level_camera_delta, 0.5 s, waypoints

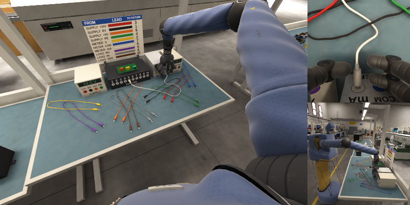R 102 596 860, 1 100 -4, -95 -1 -31, 25, tips 0 -23 159, 15 22 160, -15 27 161. Base. Head -15 48. Camera 645, 0 75 66, 100 0 0

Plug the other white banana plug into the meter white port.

R535509472498491521497t500500500i500500500m500495499 B500500501
